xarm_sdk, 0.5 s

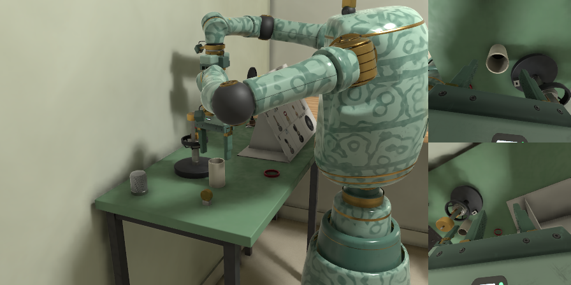R 496 -85 234, 1 1 -100, -34 -94 -1, 53. L 433 171 103, 0 -1 -100, 91 -42 0, 82. Base. Camera 124 1264 528, 26 -91 -33, -96 -26 -3
right.set_servo_cartesian([496.3, -85.3, 233.8, -179.5, -0.2, -20.2])
right.set_gripper_position(408)
left.set_servo_cartesian([433.1, 170.6, 103.2, 179.9, 0.3, 64.9])
left.set_gripper_position(633)
base.move(0.0, 0.0, 0.0)

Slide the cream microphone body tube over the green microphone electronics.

right.set_servo_cartesian([486.9, -139.3, 220.4, -179.7, 0.1, -20.1])
left.set_servo_cartesian([432.7, 170.1, 103.2, 179.6, 0.3, 64.8])
base.move(-0.1, -0.1, 0.0)
